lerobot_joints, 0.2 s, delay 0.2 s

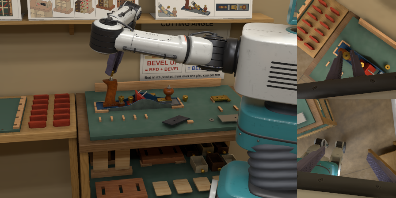R joints 122 55 -80 130 -51 104 -98, 269 -200 302, 0 0 -100, 0 -100 0, 128. L joints 71 115 -67 112 80 -86 71, 271 640 180, 10 33 -94, 95 -31 -1, 23. Torso joints 361. Base. Camera -977 162 682, 88 23 -42, 27 -96 4
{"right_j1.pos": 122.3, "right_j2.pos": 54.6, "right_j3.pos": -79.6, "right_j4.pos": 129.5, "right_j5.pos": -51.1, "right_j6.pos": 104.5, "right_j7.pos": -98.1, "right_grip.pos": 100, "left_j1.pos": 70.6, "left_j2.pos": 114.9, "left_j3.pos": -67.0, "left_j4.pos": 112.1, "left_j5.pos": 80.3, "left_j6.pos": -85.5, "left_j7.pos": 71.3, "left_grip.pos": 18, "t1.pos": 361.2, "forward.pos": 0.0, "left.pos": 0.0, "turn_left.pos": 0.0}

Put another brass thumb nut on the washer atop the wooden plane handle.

{"right_j1.pos": 122.2, "right_j2.pos": 54.6, "right_j3.pos": -79.6, "right_j4.pos": 129.5, "right_j5.pos": -51.1, "right_j6.pos": 104.5, "right_j7.pos": -98.1, "right_grip.pos": 100, "left_j1.pos": 70.3, "left_j2.pos": 115.0, "left_j3.pos": -68.0, "left_j4.pos": 112.5, "left_j5.pos": 80.0, "left_j6.pos": -84.5, "left_j7.pos": 71.8, "left_grip.pos": 0, "t1.pos": 361.2, "forward.pos": 0.1, "left.pos": 0.1, "turn_left.pos": 0.0}
